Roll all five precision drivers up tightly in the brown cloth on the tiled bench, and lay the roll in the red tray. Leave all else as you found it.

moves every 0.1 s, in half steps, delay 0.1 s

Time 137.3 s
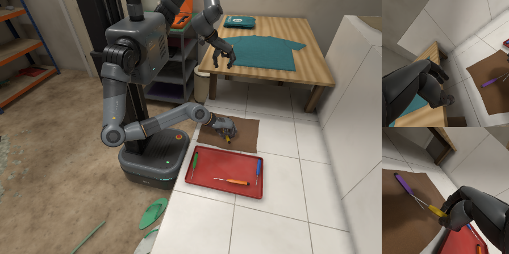C544 R538677425527596494596473504011t517531623i524558625m506559624r486542556e416649401 L536617483503599510400502506042t517482624i526424625m506424624r487460567e509525557

R482526570509548487500
R485522555505538489500
R492514537504524493500
R498506517
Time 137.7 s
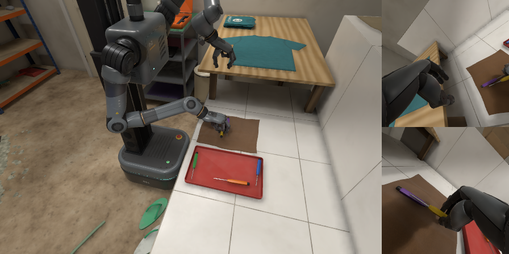C544 R535681436533594491591466475011t517531623i524558625m506559624r486542556e410655427 L536617483503600510400502506042t517482624i526424625m506424624r487460567e509525557

hold
hold
hold
R500514500500504500500
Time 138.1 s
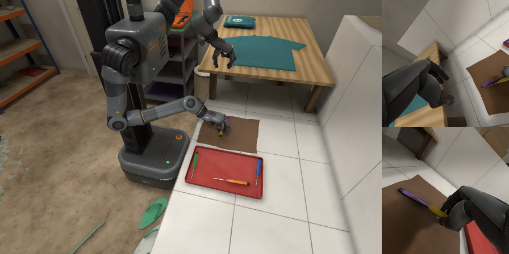C544 R535681437533594491590466475011t517531623i524558625m506559624r486542556e410655427 L536617483503599510400502506042t517482624i526424625m506424624r487460567e509525557

R500526500500506500500e501500498
R499526497e503500490
R499522497500502500500e501500494
hold
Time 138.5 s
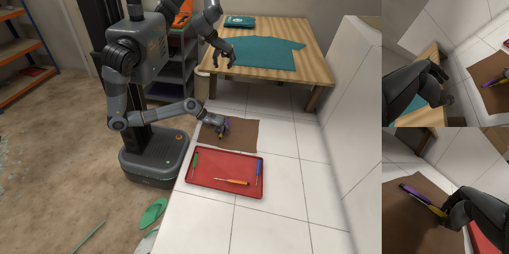C544 R535686436533594490589465472011t517532623i524558625m506559624r486542556e410655427 L536617483503599510400502506042t517482624i526424625m506424624r487460567e509525557

hold
R500506500i499490497m500493497
hold
Rt502514496i499490497
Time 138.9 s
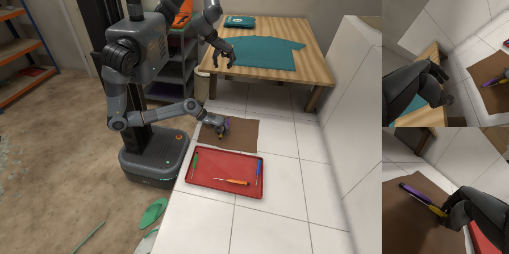C544 R535686436533594490589465472010t517532623i525558625m506559624r486542556e410655427 L536617483503600510400502506042t517482624i526424625m506424624r487460567e509525557

R503502499t501510497i500494498m500495498r500500502
R505498498t501503499i500501499m500501499r500498506
Rt500498500i501505499m500504500r500497507
R500496500i501506500m500505501r500498507
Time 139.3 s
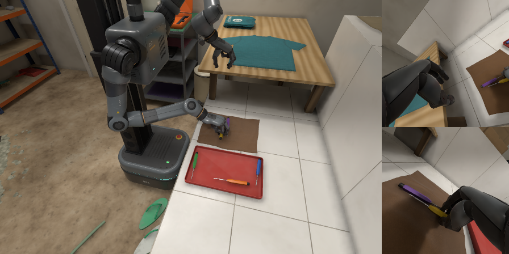C544 R536686436533594490590466472014t517531623i525561625m506561624r487540561e411655427 L537617483503599510400502506042t517482624i526424625m506424624r487460567e509525557

R493480501t500498501m500504501r500500505
R485464499i500502500m500502500
R474462484502498505500
R464470461502496510500m500499500r500500501
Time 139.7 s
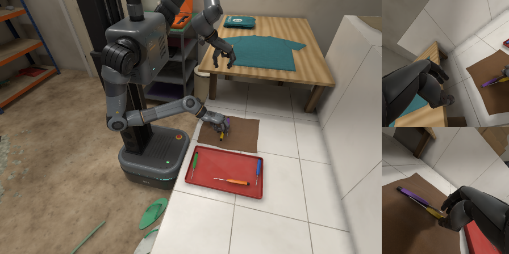C544 R532680435532594490590467472019t517529624i525565624m506565624r487540566e409654426 L537617483503600510400502506042t517482624i526424625m506424624r487460567e509525558

R453474438503494513500
R445478420504494518500i500499500
R439484412505494521500e458464429
R439490412504494518500e456456428
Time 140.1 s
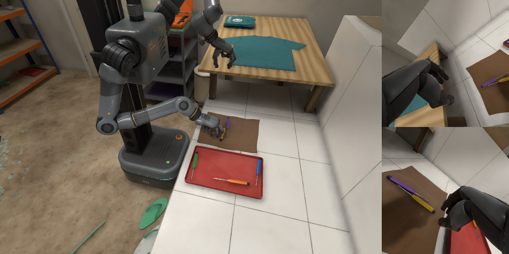C544 R521676419521598494595479475019t517529624i525564624m506564625r487540567e401649413 L536617483503600509400502506042t517482624i526424625m506424624r487460567e509525558

R440498415504494518500e454452436
R440506415504492518500
R442512416504492518500
R446516418504494518500
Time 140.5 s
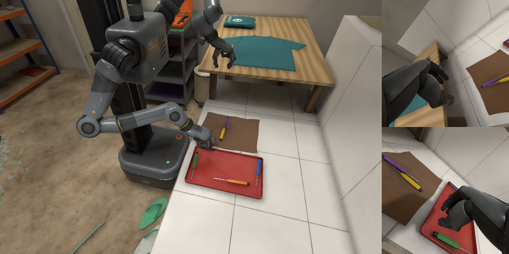C544 R508677401508600498598492480018t517529624i525564624m506564625r487540567e391637400 L536617483503600510400502506042t517482624i526424625m506424624r487460567e509525557

R455514434503496515500
R467510454502496510500
R482506475502498505500
R494502490
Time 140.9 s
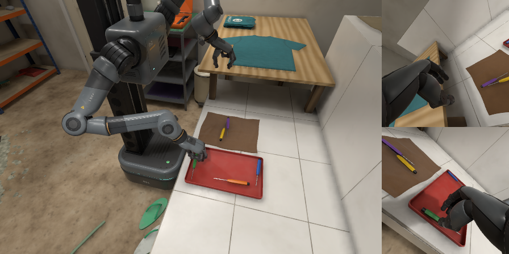C544 R500679390500600500599500483018t517529624i525564624m506564625r487540567e387630395 L536617483503600510400502506042t517482624i526424625m506424624r487460567e509525557

hold
hold
R506504505501500507500
R513512514502500519500
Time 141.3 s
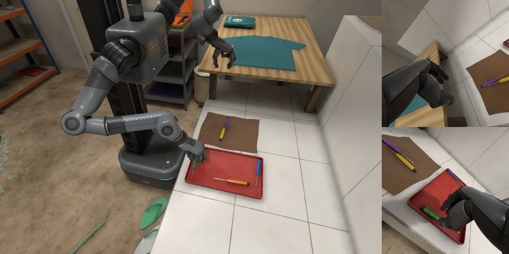C544 R501680390498600501599502483018t517529624i525564624m506564625r487540567e388630394 L536617483503600510400502506042t517482624i526424625m506424624r487460567e509525557

R519516516503500524500
R518518514503502520500
R512518508503502513500
R504518505502500505500
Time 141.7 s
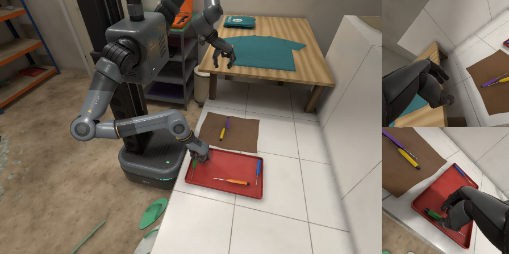C544 R504684393484599502597516483018t517529624i525564624m506564625r487540567e398633389 L537617483503599510400502506042t517482624i526424625m506424624r487460567e509525557

R504514502
R510508498
R515506497t500501499
R518506496
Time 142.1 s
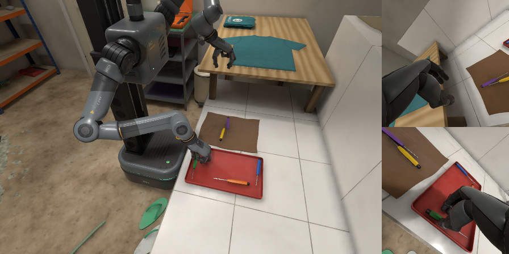C544 R505685393483599503597517483020t516527624i525564624m506564625r487540567e400634389 L536617483503600509400502506042t517482624i526424625m506424624r487460567e509525557

R520504497t501503499
R518504496500500500500
R517500498t501503500
R515496497
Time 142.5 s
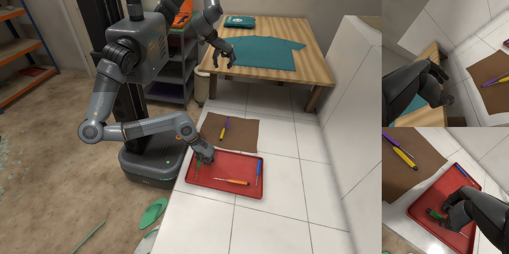C544 R509685392483598503597518483019t517529623i525564624m506564625r487540567e404635388 L536617483503600510400502506042t517482624i526424625m506424624r487460567e509525557

R508492497500500496500t500503500
R493486501497500489500
R482486504496500482500t499500500
R475486505495500475500t500498500
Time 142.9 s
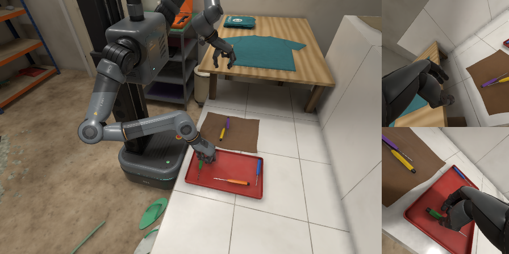C544 R508683393492600501598508483016t517531623i525564624m506564625r487540567e400635389 L536617483503600510400502506042t517482624i526424625m506424624r487460567e509525557

R478488504496500478500
hold
hold
hold
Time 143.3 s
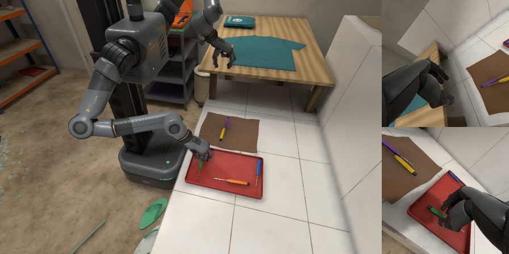C544 R506681393500600499599500483018t517529623i525564624m506564625r487540567e393634393 L537617483503600510400502506042t517482624i526424625m506424624r487460567e509525557

hold
hold
hold
hold
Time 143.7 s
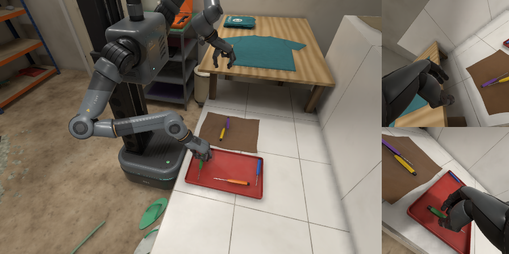C544 R506681393500600500599500483018t517529623i525564624m506564625r487540567e393634393 L536617483503600510400502506042t517482624i526424625m506424624r487460567e509525557

hold
hold
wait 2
Rt500498500i500502500m500502500
R504502500501500498500t500495500i500505500m500505500
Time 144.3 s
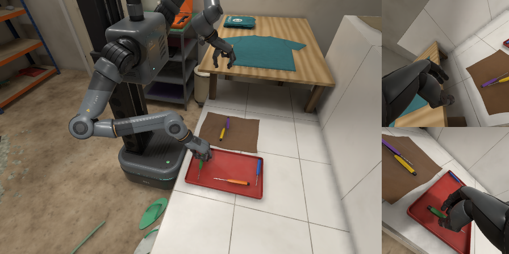C544 R506681393499600500599500483018t517529623i525564624m506564625r487540567e393634393 L536617483503599510400502506042t517482624i526424625m506424624r487460567e509525557

R512506499
R512514499
R505520498
R500522500
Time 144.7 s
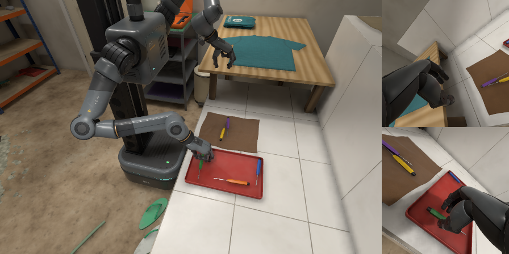C544 R508684393500600500599500483027t517525623i525568624m506569625r487540567e395635394 L537617483503599510400502506042t517482624i526424625m506424624r487460567e509525557

R500522500
R500516500
R500508500
hold
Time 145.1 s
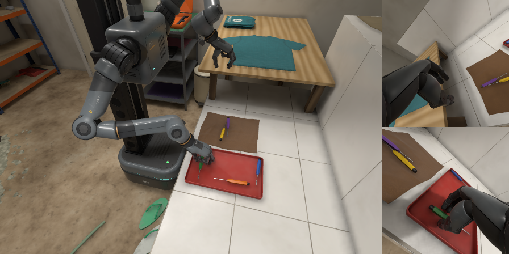C544 R508687393500600500599500483028t517524623i525569624m506569625r487540567e395636395 L536617483503600510400502506042t517482624i526424625m506424624r487460567e509525557

hold
R500502500t500504500i500496500m500495500
hold
R498504499t500505500i500496500m500495500
Rt500504500i500496500m500494500
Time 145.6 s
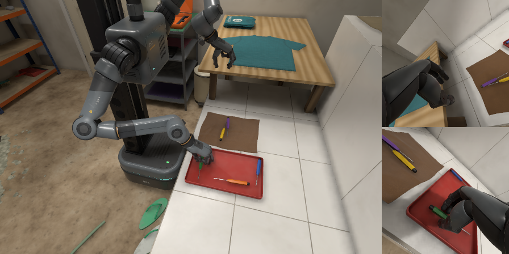C544 R508687393500600500599500483021t517527623i525565624m506564625r487540567e395636394 L536617483503600510400502506042t517482624i526424625m506424624r487460567e509525557

Rt500504500i500496500m500495500
Rt500505500i500496500m500494500
Rt500505500i500496500m500494500
Rt500506500i500496500m500494500
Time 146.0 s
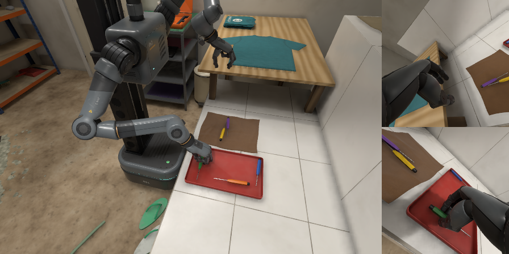C544 R508687393500600500599500483014t517529624i525560625m506558625r487540567e395636394 L536617483503600510400502506042t517482624i526424625m506424624r487460567e509525557

Rt500501500i500495500m500500499
Rt500505499i500499500m500497499
Rt501511497i500497499m500494497r500500498
Rt502517495i500495497m500491496r500500497
Rt502519494i499493497m500491496
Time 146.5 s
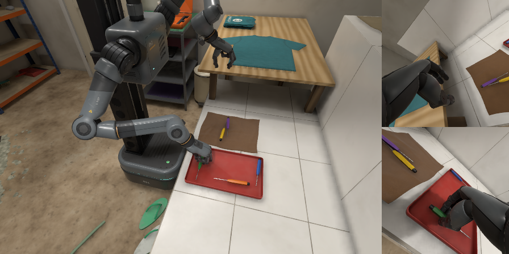C544 R508687393500600500599500483011t517530624i525559625m506557625r487540565e395636394 L536617483503600510400502506042t517482624i526424625m506424624r487460567e509525557

Rr500500497
Rm500491496r500500497
Rr500500497
hold
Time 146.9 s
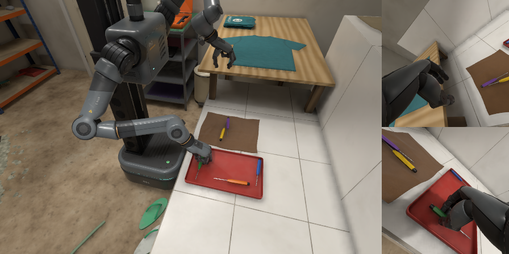C544 R508687393500600500599500483011t517531624i525559624m506557625r487540561e395636394 L536617483503600510400502506042t517482624i526424625m506424624r487460567e509525557

Ri499492498r500500497
R499496502
R501472503
R505454512501502498500m500490496r500501498
R516452535498502495500
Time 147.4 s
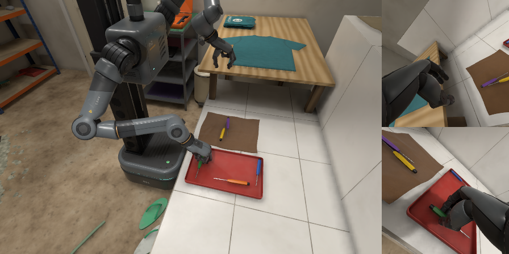C544 R509683393500600500598500483010t517531624i525559625m506557625r487540559e395635394 L537617483503599510400502506042t517482624i526424625m506424624r487460567e509525557

R527464561497502492500
R538474583497504489500r500501499
R544482597496504487500
R546484603497504485500
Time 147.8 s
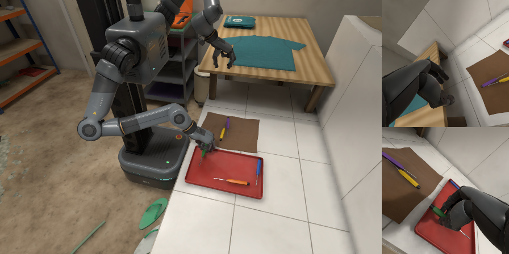C544 R515676407507600498598493480010t517531624i525558625m506556626r487542557e401643400 L537617483503599510400502506042t517482624i526424625m506424624r487460567e509525557

R546490603497504485500
R544500602497504485500
R546508603497504485500
R546516603497504485500e543530556
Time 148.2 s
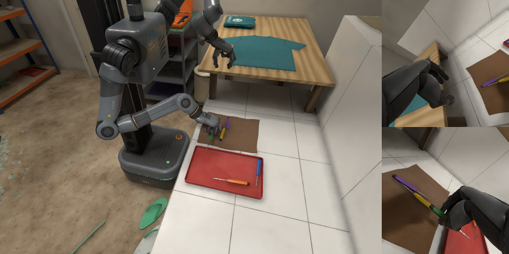C544 R525674429518598495596481477010t517531624i525558625m506556626r487542557e410652413 L536617483503599510400502506042t517482624i526424625m506424624r487460567e509525557

R545520600497504485500e544524554
R545524600498504486500e543520556
R540524593497504487500e541514546
R532520573497502487500e542508519
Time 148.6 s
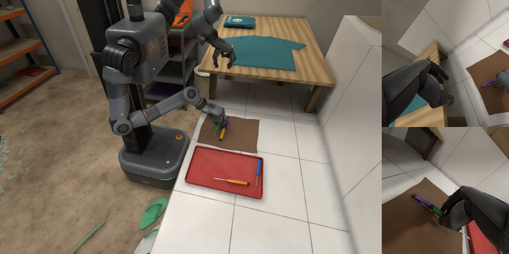C544 R536679453529595491592470474010t517531624i525558625m506556626r487542557e419656425 L537617483503599510400502506042t517482624i526424625m506424624r487460567e509525557

R523514548e535504498
R511506522502500496500e519500494
R502500505e505500498
Re499500497
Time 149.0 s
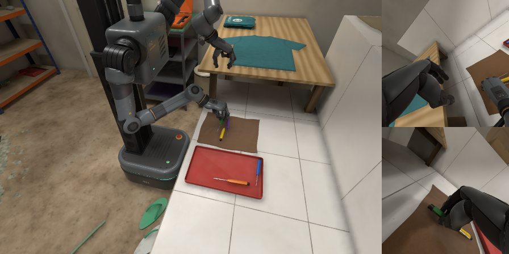C544 R539681460533594491590466474010t517531624i525558625m506556626r487542557e424657425 L537617483503599510400502506042t517482624i526424625m506424624r487460567e509525557

R498500499500500500500
hold
R500506500
R501518498498498499500
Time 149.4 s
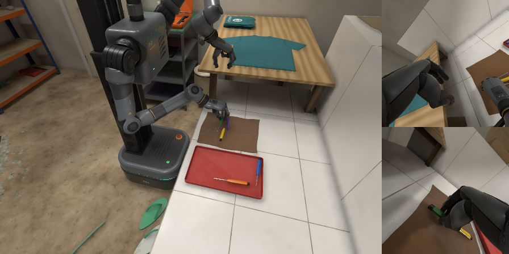C544 R538681460533594491590466474010t517531624i525558625m506556626r487542557e424657424 L537617483503600510400502506042t517482624i526424625m506424624r487460567e509525557

R501526498498496499500
R498524499
R498518499
R500510500
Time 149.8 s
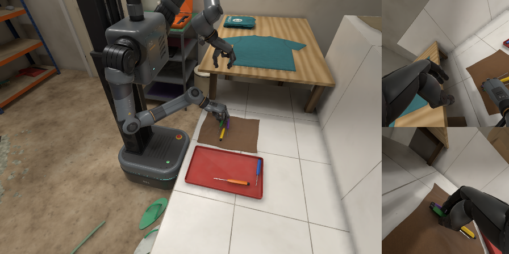C544 R538686460533594491591466476010t517531624i525559625m506556626r487542557e423657423 L537617483503599510400502506042t517482624i526424625m506424624r487460567e509525557

R500508500499500502500
R501506498
hold
Rr500501500
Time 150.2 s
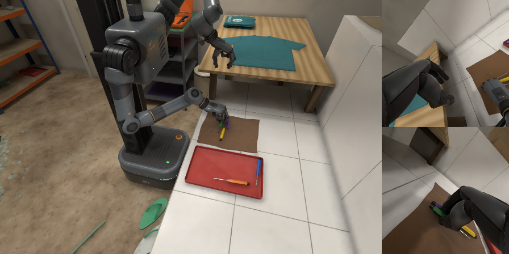C544 R538686460533594491591466476010t517531624i525559625m506557626r487542557e424657424 L536617483503600510400502506042t517482624i526424625m506424624r487460567e509525557

R504500497t501511497i500497498m500496497r500500503
R504496497t500503499i500502499m500504498r500497506
Rt500499500i500505500m500507499r500497507
R500490500t500498500i500504500m500506499r500498507
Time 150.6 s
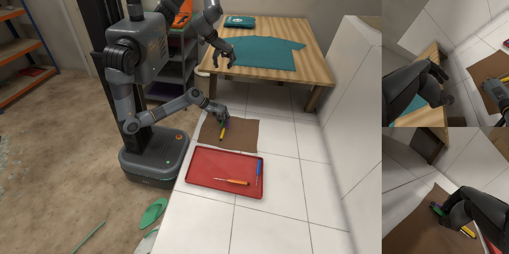C544 R539685459532594491591466476014t517531623i525562625m506561624r487540562e424657424 L537617483503599510400502506042t517482624i526424625m506424624r487460567e509525557

R493474501i500503500m500504500r500501505
R488462492499494502500i500501500m500501500r500501503
R492466467495482504500
R500476435494470508500e497482419
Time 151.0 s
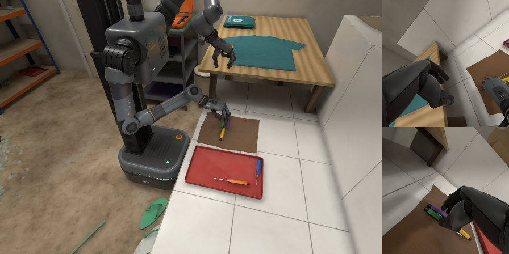C544 R537679456532594491593467482019t517529624i525564625m506564624r487540567e423656420 L536617483503600509400502506042t517482624i526424625m506424624r487460567e509525557

R506484409492458512500e504464383
R509484395491452513500e509444361
R511482391491448513500
R511484391492448516500
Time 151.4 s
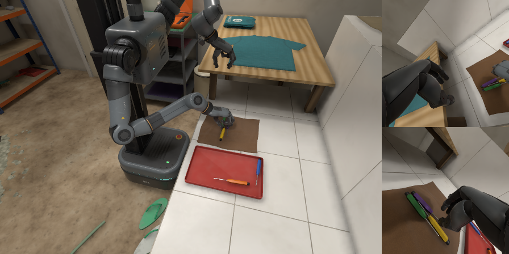C544 R539676435526596494596476517018t517529624i525564625m506564624r487540567e425645392 L536617483503600510400502506042t517482624i526424625m506424624r487460567e509525557

R511486391492448516500
R510490393493450514500
R508492396494452512500
R507498403496456512500
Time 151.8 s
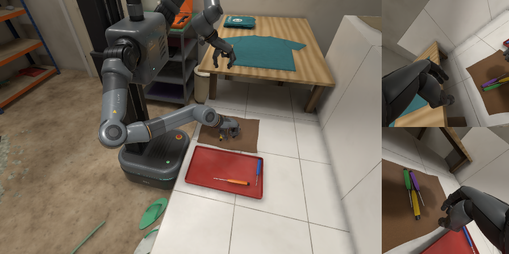C544 R542674410517598495582489556018t517529624i525564625m506564624r487540567e431617368 L536617483503599510400502506042t517482624i526424625m506424624r487460567e509525557

R509502404498458512500e534422468
R508506405498458512500e534470491
R506510406501454512500
R507512400501450512500
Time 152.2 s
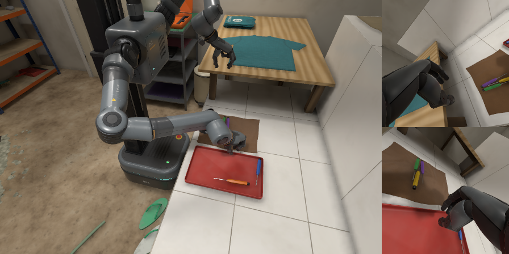C544 R543676392510599498564495577018t517529624i525564625m506564624r487540567e439607364 L536617483503599510400502506042t517482624i526424625m506424624r487460567e509525557

R510512397501446512500
R510514397498446512500
R509512408499452511500
R505510429500462509500
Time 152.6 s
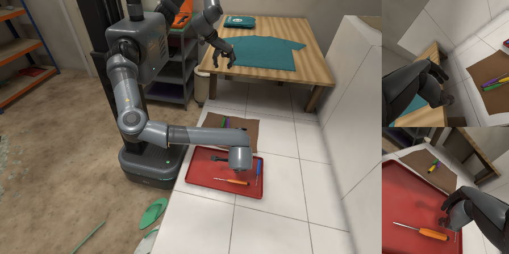C544 R546678370503600501531499595018t517529624i525564625m506564624r487540567e458610370 L537617483503599510400502506042t517482624i526424625m506424624r487460567e509525557

R501508455498476508500
R498504481495488504500
hold
hold
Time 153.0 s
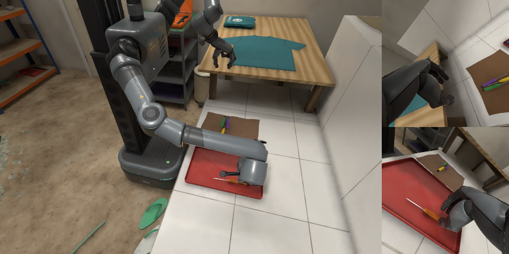C544 R546679364500600500520500598018t517529624i525564625m506564624r487540567e467609374 L537617483503599510400502506042t517482624i526424625m506424624r487460567e509525557

hold
R500502500
hold
R500502500
hold
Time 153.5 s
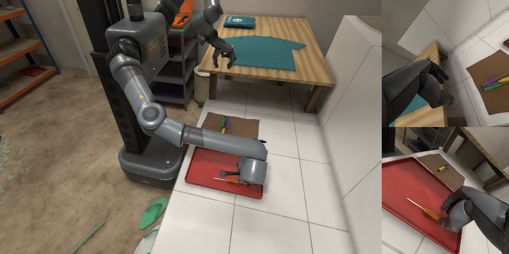C544 R546679364500600499520501598018t517529624i525564625m506564624r487540567e467609374 L536617483503599510400502506042t517482624i526424625m506424624r487460567e509525557

hold
hold
R498506499t500495500i500505500m500505500
R495518497502498501500
R495526497
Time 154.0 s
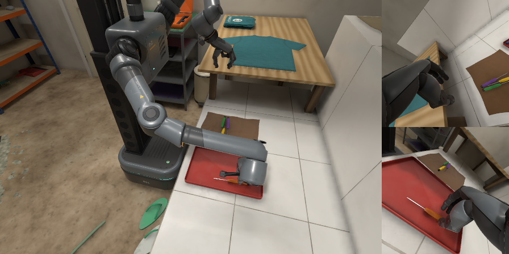C544 R545681364500600500520500598025t517526624i525568625m506568624r487540567e468610374 L536617483503600510400502506042t517482624i526424625m506424624r487460567e509525557

R498524499501498498500
R500522500
R500522500500500500500
R499518502
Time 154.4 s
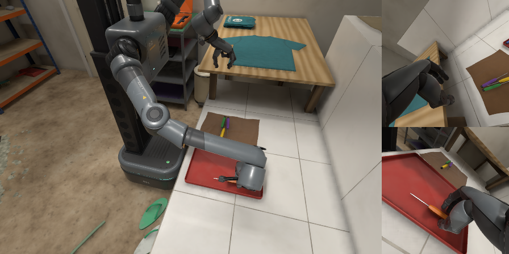C544 R545686364500600501519499598028t517525624i526569625m506569624r487540567e470611377 L536617483503599510400502506042t517482624i526424625m506424624r487460567e509525557

R500508500
R500502500
hold
hold
R500502500
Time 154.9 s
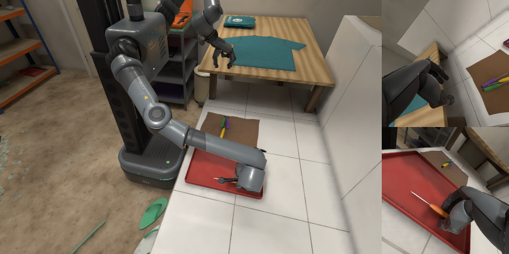C544 R545688364500600500519500598028t517525624i526569625m506569624r487540567e471612377 L537617483503600510400502506042t517482624i526424625m506424624r487460567e509525557

R500506500
hold
hold
R500504500500498500500
hold
